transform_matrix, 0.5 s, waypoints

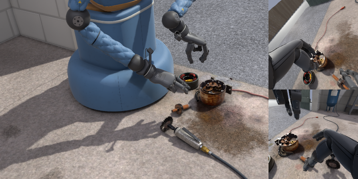R 416 -97 167, 8 55 -83, 100 -5 6, 96, tips 17 -14 121, 29 105 124, 6 107 125, -13 40 66. L 471 -7 272, 0 0 -100, -67 -74 0, 30, tips 17 -24 124, 26 -70 124, 6 -70 124, -13 -40 67. Camera 1088 -1132 971, -56 63 -55, 79 61 -10
right matrix: 0.010 0.997 0.078 0.416 0.834 -0.051 0.550 -0.097 0.552 0.060 -0.832 0.167; gripper: 0.096; thumb: 0.017 -0.014 0.121; index: 0.029 0.105 0.124; middle: 0.006 0.107 0.125; ring: -0.013 0.040 0.066
left matrix: 0.741 -0.672 -0.001 0.471 -0.672 -0.741 0.000 -0.007 0.000 0.000 -1.000 0.272; gripper: 0.030; thumb: 0.017 -0.024 0.124; index: 0.026 -0.070 0.124; middle: 0.006 -0.070 0.124; ring: -0.013 -0.040 0.067

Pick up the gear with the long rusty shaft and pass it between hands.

right matrix: -0.262 0.962 -0.075 0.414 0.878 0.270 0.395 -0.097 0.400 0.038 -0.916 0.155; thumb: 0.017 -0.013 0.122; index: 0.030 0.107 0.124
left matrix: 0.740 -0.673 -0.001 0.471 -0.673 -0.740 0.000 -0.007 0.000 0.001 -1.000 0.272; index: 0.025 -0.070 0.124
